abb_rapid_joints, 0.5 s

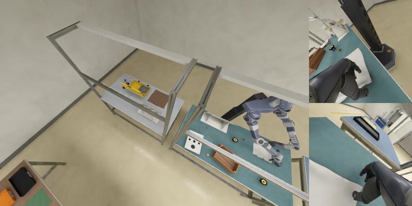R joints -12 61 -70 23 70 -35 -15, 637 96 844, 0 0 -100, 72 69 0, 32, tips 15 14 124, 15 79 125, 6 43 74, -10 41 66, -22 40 59. L joints 42 57 -84 52 90 -96 -127, 444 247 845, 0 0 -100, 72 69 0, 32, tips 15 -14 125, 15 -79 126, 6 -43 74, -10 -41 66, -21 -39 60. Torso joints 671. Base. Camera 305 -1440 2501, -51 10 -86, 23 97 -3
T_ROB_R: MoveAbsJ [-12.2,61.2,-70.1,23.1,69.8,-34.6,-14.6], vmax, fine, tool0;
T_ROB_R: g_MoveTo 32.3;
T_ROB_R: Set_thumb [14.9,14.1,124.3];
T_ROB_R: Set_index [15.1,79.3,125.5];
T_ROB_R: Set_middle [6.2,43.5,74.2];
T_ROB_R: Set_ring [-9.8,40.8,65.8];
T_ROB_R: Set_little [-21.8,39.6,58.9];
T_ROB_L: MoveAbsJ [42.1,56.8,-84.0,51.7,89.8,-96.1,-126.7], vmax, fine, tool0;
T_ROB_L: g_MoveTo 32.1;
T_ROB_L: Set_thumb [15.1,-14.3,124.7];
T_ROB_L: Set_index [15.0,-79.4,125.5];
T_ROB_L: Set_middle [6.2,-43.2,74.2];
T_ROB_L: Set_ring [-9.8,-40.6,65.7];
T_ROB_L: Set_little [-21.4,-39.3,59.7];
Set_torso [671.5];
Set_base [0.0,0.0,0.0];

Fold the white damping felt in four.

T_ROB_R: MoveAbsJ [-9.1,62.1,-71.8,29.1,66.7,-37.3,-9.6], vmax, fine, tool0;
T_ROB_R: g_MoveTo 32.2;
T_ROB_R: Set_thumb [15.1,13.7,124.2];
T_ROB_R: Set_index [15.3,79.0,125.0];
T_ROB_R: Set_ring [-9.9,40.0,65.8];
T_ROB_R: Set_little [-20.7,38.6,59.8];
T_ROB_L: MoveAbsJ [43.5,58.5,-84.2,55.1,91.4,-97.5,-124.1], vmax, fine, tool0;
T_ROB_L: g_MoveTo 31.9;
T_ROB_L: Set_thumb [15.2,-14.4,124.7];
T_ROB_L: Set_index [14.5,-79.5,125.1];
T_ROB_L: Set_middle [6.3,-42.7,73.6];
T_ROB_L: Set_ring [-9.8,-40.7,65.9];
T_ROB_L: Set_little [-21.2,-38.7,58.9];
